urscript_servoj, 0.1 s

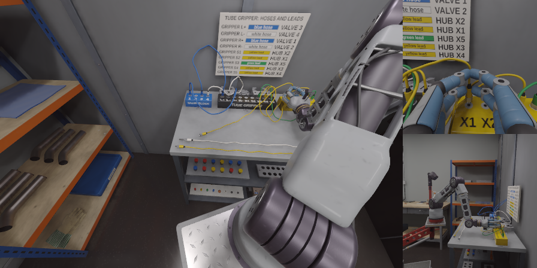R joints 57 52 110 143 78 -82, 792 -523 106, 93 -36 4, -36 -93 6, 0, tips 19 -4 145, 18 6 146, -18 9 145, -18 -13 145. Torso joints 410. Camera 287 166 500, 64 -20 -74, -30 -95 0
servoj([1.0026, 0.9046, 1.9178, 2.4882, 1.3558, -1.4373])
rq_move(255)
set_thumb([0.019, -0.004, 0.145])
set_index([0.018, 0.006, 0.146])
set_middle([-0.018, 0.009, 0.145])
set_ring([-0.018, -0.013, 0.145])
set_torso([0.410])

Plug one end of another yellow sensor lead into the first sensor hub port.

servoj([1.0024, 0.9222, 1.9115, 2.4899, 1.3643, -1.4439])
set_thumb([0.018, 0.023, 0.126])
set_index([0.018, -0.033, 0.116])
set_middle([-0.018, -0.030, 0.117])
set_ring([-0.018, 0.026, 0.119])
